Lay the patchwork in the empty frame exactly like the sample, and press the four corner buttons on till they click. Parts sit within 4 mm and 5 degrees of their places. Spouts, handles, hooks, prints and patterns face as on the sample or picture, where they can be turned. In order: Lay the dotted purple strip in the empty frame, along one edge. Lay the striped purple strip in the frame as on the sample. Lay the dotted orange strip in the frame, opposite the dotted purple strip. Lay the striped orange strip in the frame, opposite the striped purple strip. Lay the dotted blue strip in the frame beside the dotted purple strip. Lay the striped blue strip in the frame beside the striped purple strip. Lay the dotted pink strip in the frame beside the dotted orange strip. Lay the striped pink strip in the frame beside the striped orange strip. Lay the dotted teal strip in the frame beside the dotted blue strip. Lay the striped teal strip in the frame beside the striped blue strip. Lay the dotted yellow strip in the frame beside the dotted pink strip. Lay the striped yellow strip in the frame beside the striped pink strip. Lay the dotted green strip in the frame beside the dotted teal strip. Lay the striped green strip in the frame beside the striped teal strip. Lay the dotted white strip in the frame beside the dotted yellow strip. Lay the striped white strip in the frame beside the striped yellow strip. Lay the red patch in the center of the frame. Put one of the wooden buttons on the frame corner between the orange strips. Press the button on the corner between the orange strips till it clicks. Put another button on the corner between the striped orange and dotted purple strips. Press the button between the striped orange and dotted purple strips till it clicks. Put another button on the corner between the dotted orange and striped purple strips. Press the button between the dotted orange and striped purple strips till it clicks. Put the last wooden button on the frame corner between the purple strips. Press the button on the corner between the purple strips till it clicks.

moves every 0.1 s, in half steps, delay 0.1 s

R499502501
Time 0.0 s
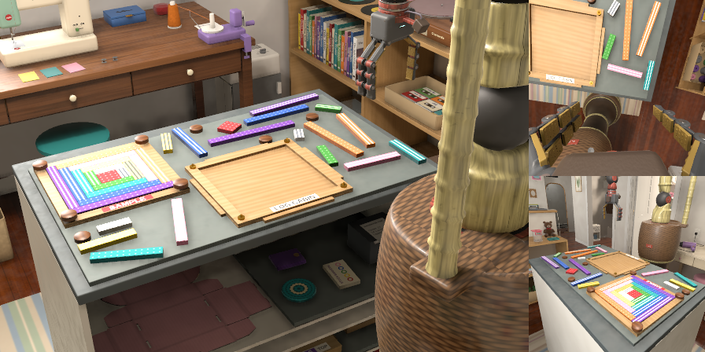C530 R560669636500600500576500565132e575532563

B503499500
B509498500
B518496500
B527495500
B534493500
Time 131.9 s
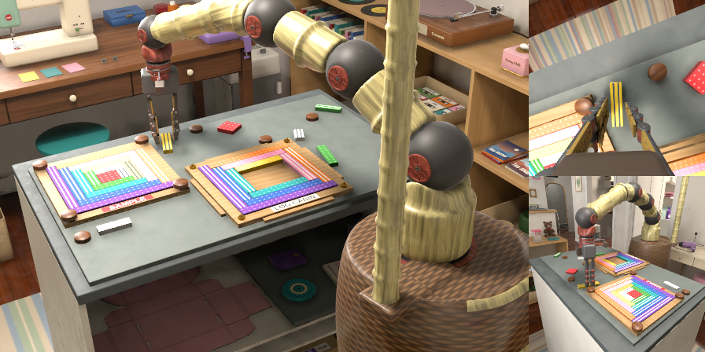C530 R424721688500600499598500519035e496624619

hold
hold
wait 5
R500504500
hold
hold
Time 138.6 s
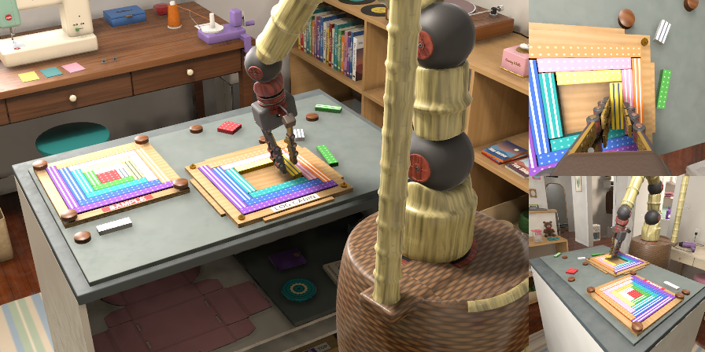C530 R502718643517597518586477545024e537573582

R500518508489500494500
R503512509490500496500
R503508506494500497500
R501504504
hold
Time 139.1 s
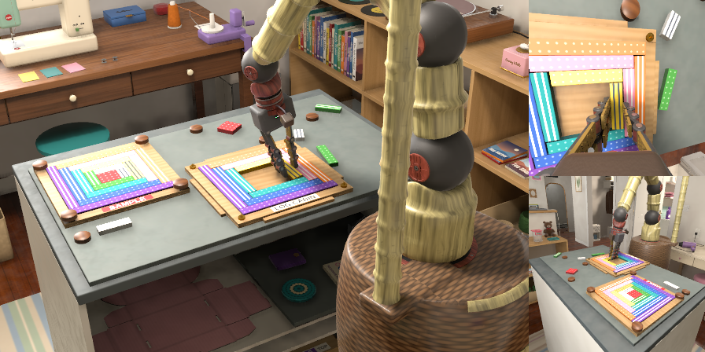C530 R503721644521597511585477547024e534575587

hold
R500502503500500500510
R500502503500500500508
hold
hold
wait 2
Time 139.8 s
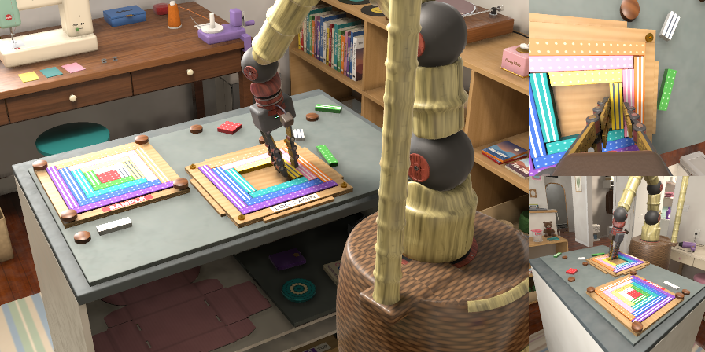C530 R503721644521597511585477547027e534575587

hold
hold
R501492501
R506472506
R515458516499504504500
R529458527496508507500
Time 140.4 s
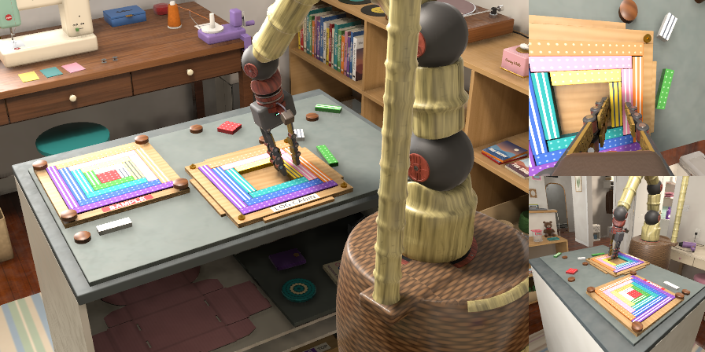C530 R503718644521597511585477547032e535574586

R549470542494512511500
R563488554491514514500
R572502561493516515500
R571512562493518515500
R563520554494516514500
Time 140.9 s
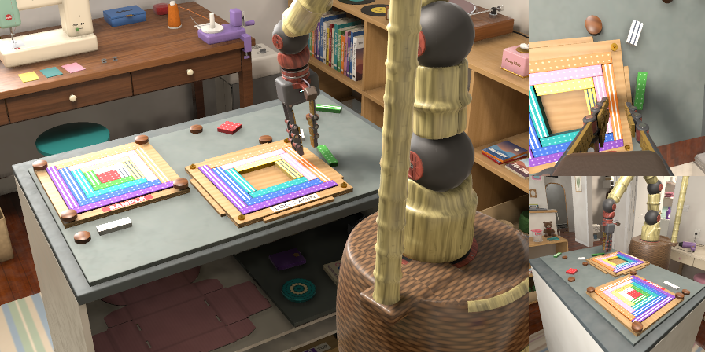C530 R516711655510599504592489538032e546571589

R549528542496514513500
R535530528498510510500
R518530516
R505522509
hold
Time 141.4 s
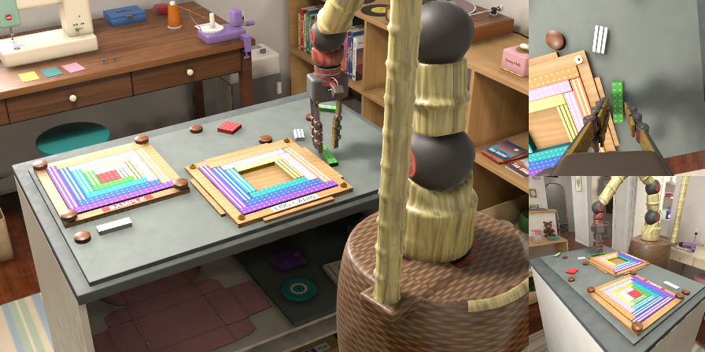C530 R528717664500600499596500528032e552574597

hold
R499502499500502500500
hold
hold
hold
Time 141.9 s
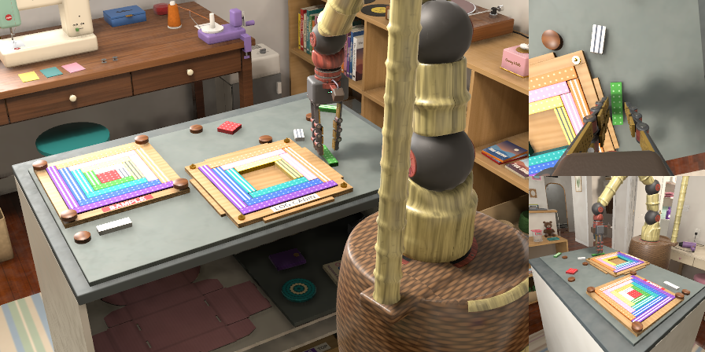C530 R528718665500600500596500527032e552574598

hold
R499512501
R499522501
R499522501
R499514501
R501508501
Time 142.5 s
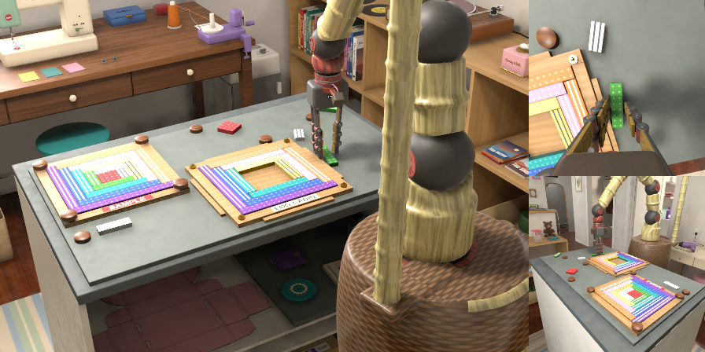C530 R528721665500600500596500528032e551576600

R506506503
R513504504
R517502506
R511504506
hold
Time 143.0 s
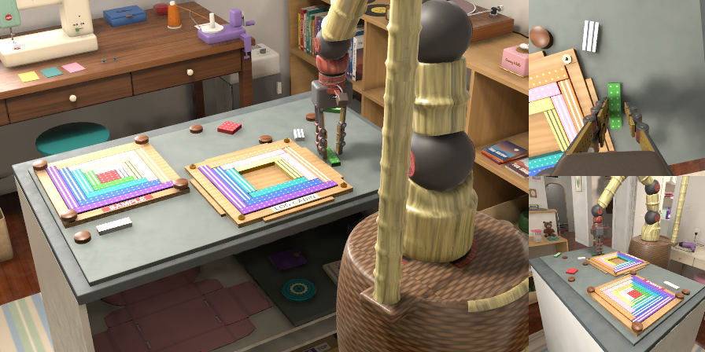C530 R531721665500600500596500527032e552576600

R499508501
R497506500
R497506500
hold
hold
hold
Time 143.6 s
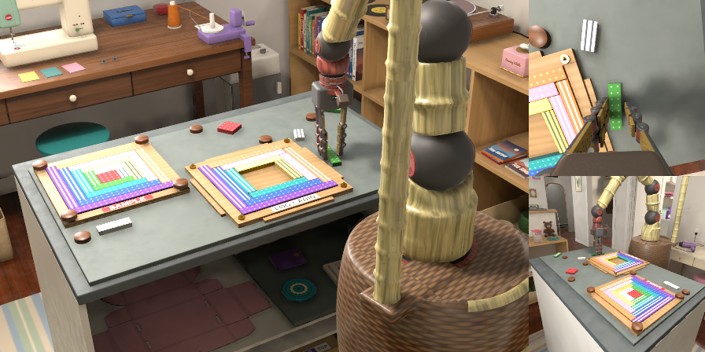C530 R531722665500600500596500528032e552576601

R499502501500500500487
hold
hold
hold
hold
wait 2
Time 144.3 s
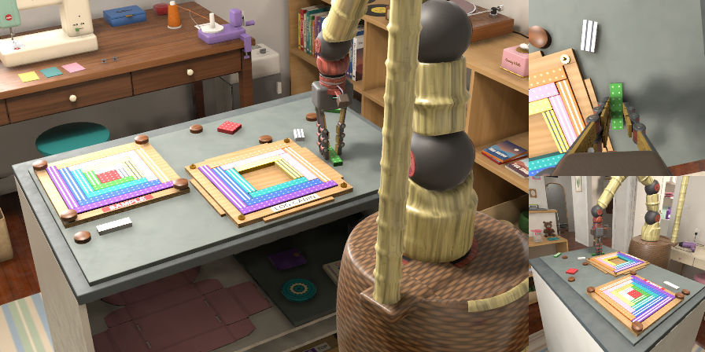C530 R531722665500600500596500528024e552576601

R499502501500500500493
R497492500500498500504
R497472500
R493456496500492500500
R486456491499482501500
R480464485500472503500
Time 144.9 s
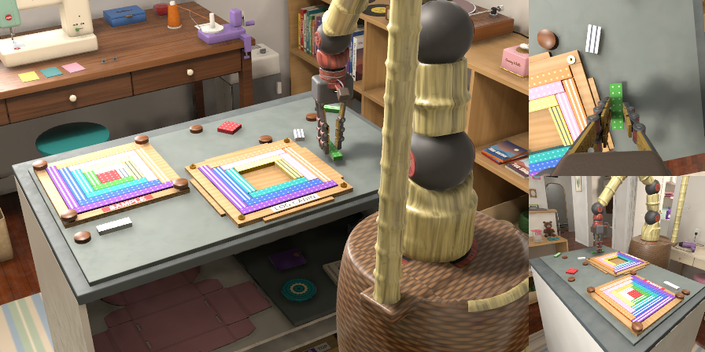C530 R530717665500600500595500530024e553574597

R476476481499466504500
R472488477499462504500
R468498475499460504500
R469502474499460504500
R469504474499460504500
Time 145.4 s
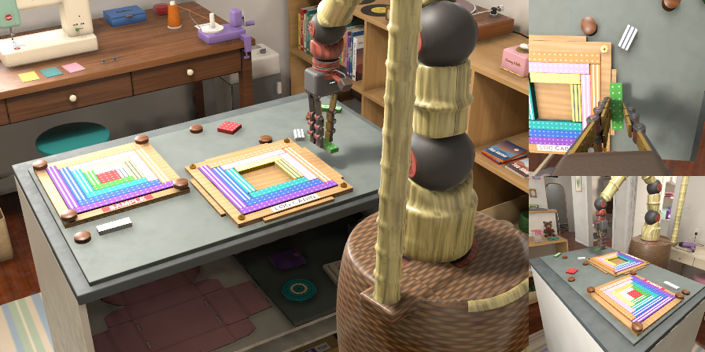C530 R524711659497600499582503557024e553570591

R469504474497462506500
R467504474497462506500
R469502474497462506500
R469502474499460504500
R469502474497460503500
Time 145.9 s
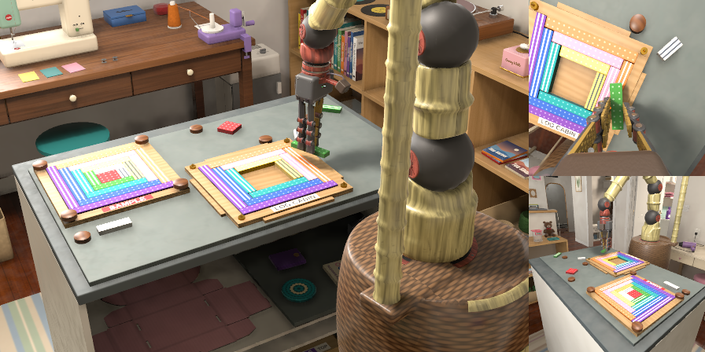C530 R516711652493600496557507582024e551570588

R468504473496460504500
R467504474496462504500
R469502474496462504500
R469502474496462504500
R469504474494460503500
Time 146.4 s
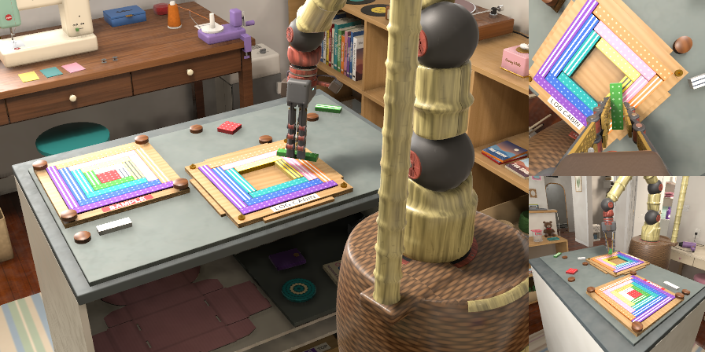C530 R509711645493599491524511596024e549570587

R469504474496460501500
R469504474496460501500
R469502474494462503500
R471504475494462503500
R471502475496462501500
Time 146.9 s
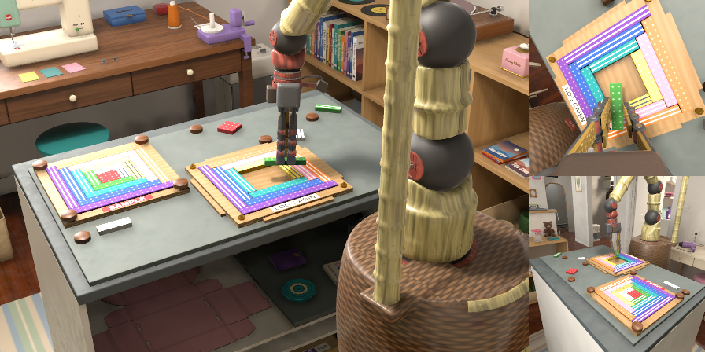C530 R501711637496599484488515598024e545571587

R472502477496460501500
R475508480496464501500
R482518484496468501500
R489526491494476500500
R494526497493488498500
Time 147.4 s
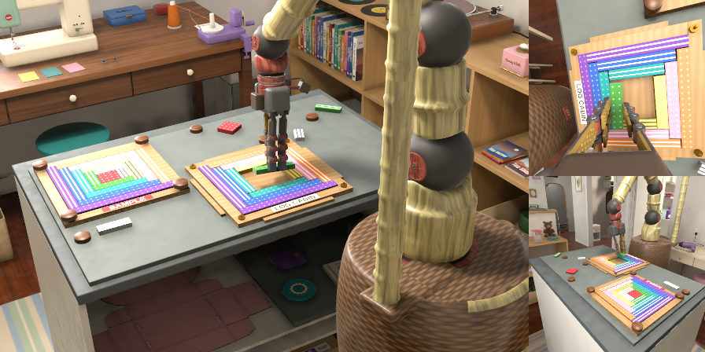C530 R494712631501598480457518588024e539572587

R497522500494496497500
hold
hold
hold
hold
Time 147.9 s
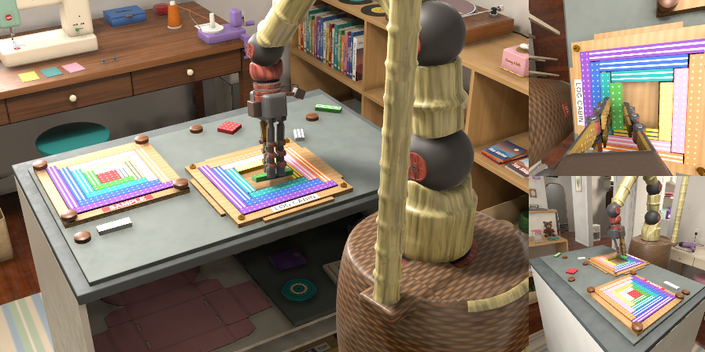C530 R494715631503597477452522585024e537575590

R499504501
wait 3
R500508503497500500500
R500514503496498499500
R503516506
R506514506499500499500
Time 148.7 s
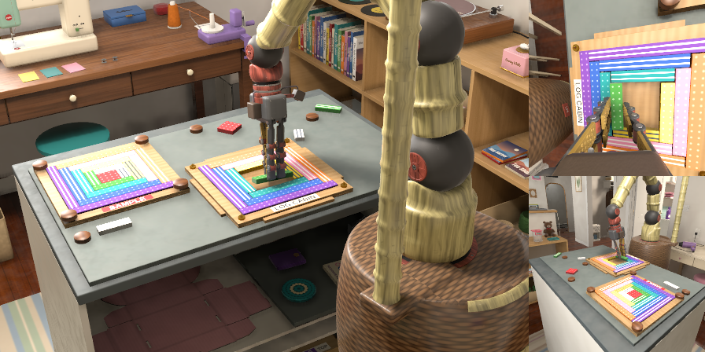C530 R494717631504597475452523584024e536576591

R503516503501500496500
R499518501506500492500
R497516497506500489500
R497512494504500490500
R500508497
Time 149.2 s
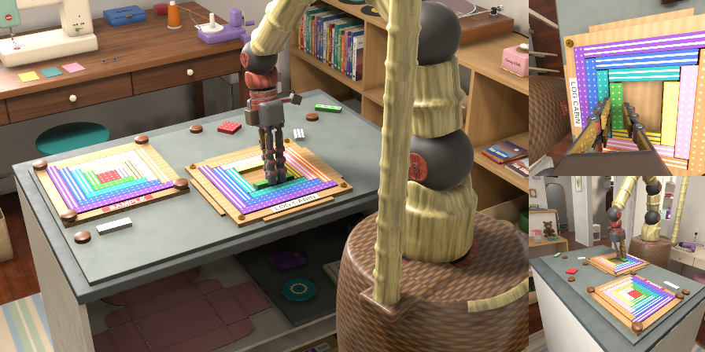C530 R494720631510597478453524585024e533577592

R500504500
hold
hold
R500504503500500500511
hold
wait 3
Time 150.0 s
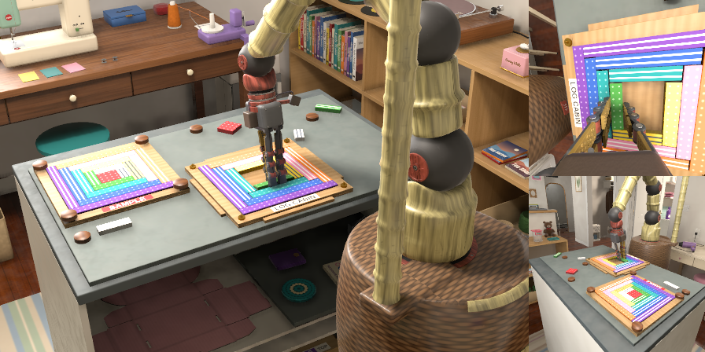C530 R494721630511597479453524585024e532578592

hold
R499502501
hold
R500498503
R503482506500502500500
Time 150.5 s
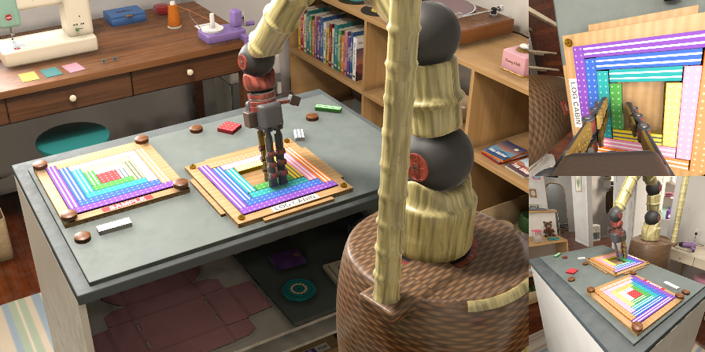C530 R494721630511597479453524585035e532578592

R504464513500504500500
R509456530501508501500
R517462550503512500500
R525478573504516501500
R531496587504520501500
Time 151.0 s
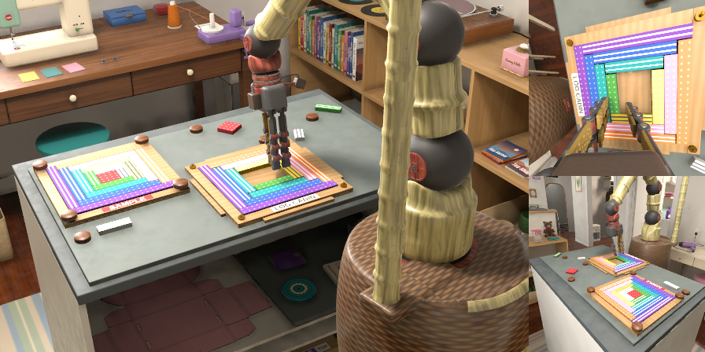C530 R497711637509598480459522589035e537574591

R535504597506522503500
R535504603507522502500
R536502604508522500500
R536504604507522499500
R538504603507520502500
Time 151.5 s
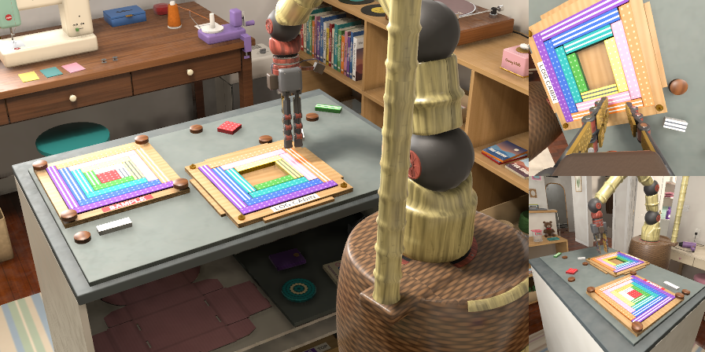C530 R506711663503599483477517596035e541578601

R536504604507520502500
R536504604508522500500
R536504604507522499500
R538504603507522499500
R536502604509522497500
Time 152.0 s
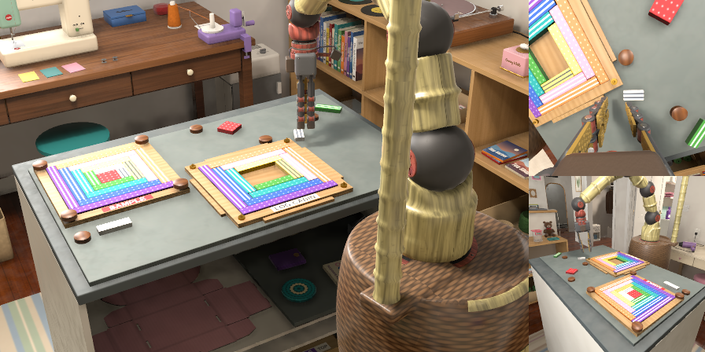C530 R516711689500599488496512599035e545585615

R535504603510522499500
R535504603508520500500
R536504601507520499500
R535504603509522497500
R532508597509522497500
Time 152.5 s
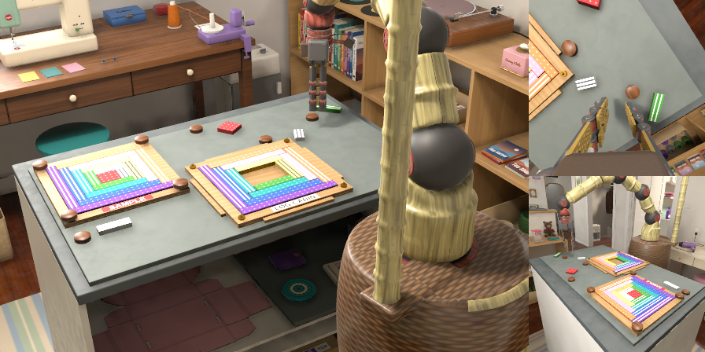C530 R526711716499600493515507599035e549596629

R529514588509522497500
R523524570507518499500
R517530553507516499500
R509532530504510499500
R501526516
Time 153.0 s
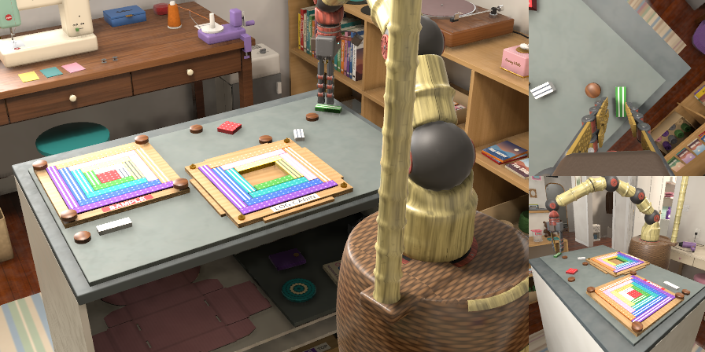C530 R533716734500600499532501595035e552608640

R497516506
hold
hold
R497504500
hold
hold
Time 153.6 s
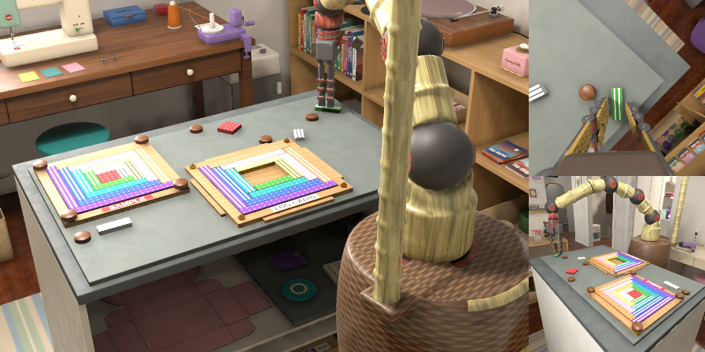C530 R533718736500600499532501595035e552611642

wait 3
R496502499
hold
R496502499
hold
hold
R497512500500502500500
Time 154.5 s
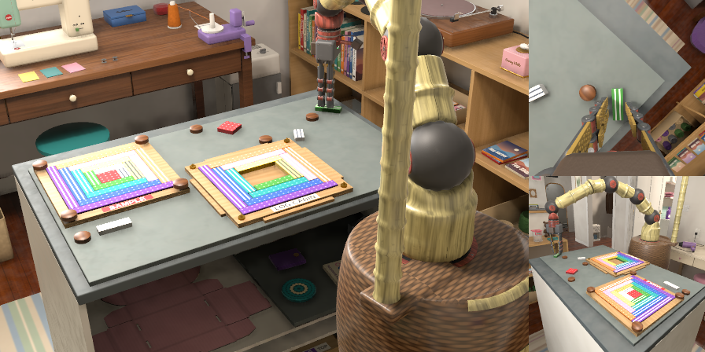C530 R533718735500600499532501595035e552611641

R497522500
R499526499
R499520501
hold
R497506500
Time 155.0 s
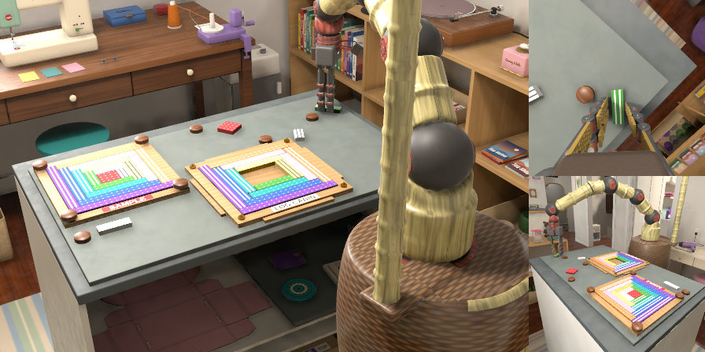C530 R533722735500600499533501594035e552612642

hold
hold
R497502500500500500484
hold
hold
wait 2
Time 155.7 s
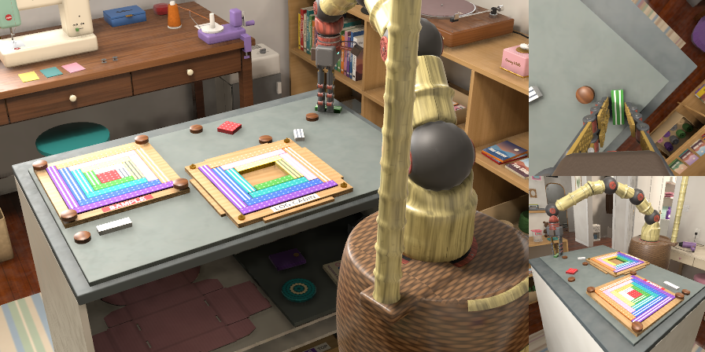C530 R533722735500600499533501594029e552613642

hold
hold
hold
R497500500501500499493
R496482496500500500504
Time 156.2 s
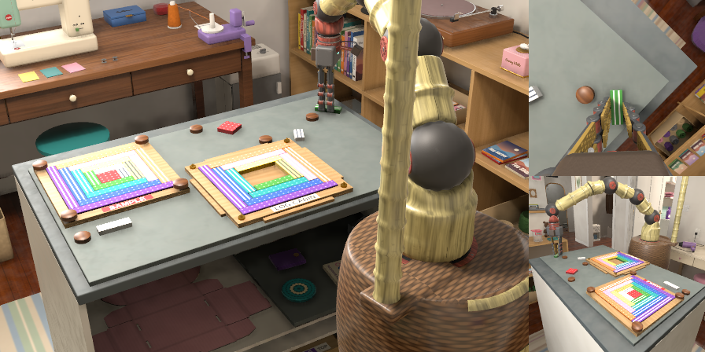C530 R533722735500600499533501594024e552613642

R493462490500502500500
R484452474499506501500
R473458454496512501500
R463470433496516501500
R456482420497518503500
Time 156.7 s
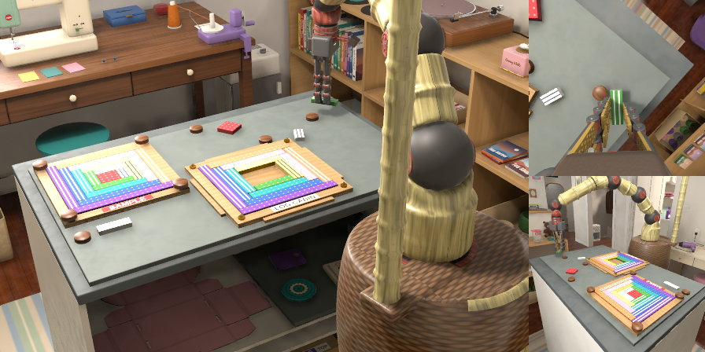C530 R529713728499600499539502592024e551605637

R452492410496518504500
R449500407494518506500
R448502406494518506500
R447502404496518504500
R447502404496518504500
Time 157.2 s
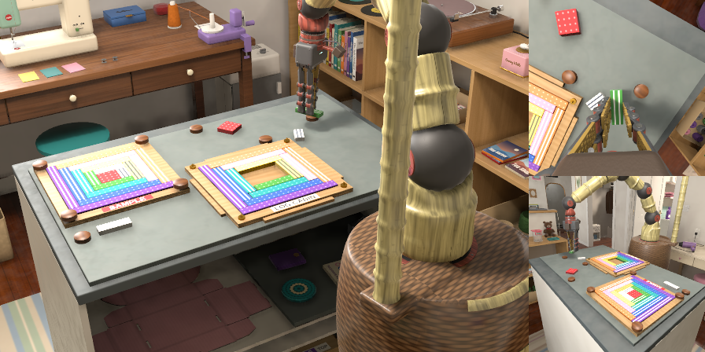C530 R517711705495600497553506585024e548591623

R448504406494520506500
R448504406494520506500
R449502407496518504500
R448502406497518506500
R448502406496518507500
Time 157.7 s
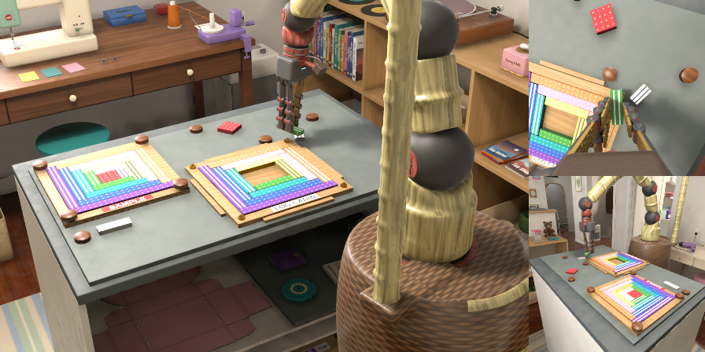C530 R504711680490599496566510574024e544581608

R448504406496518507500
R449502407497518506500
R450504404497520506500
R449502407497520506500
R452504413496518507500
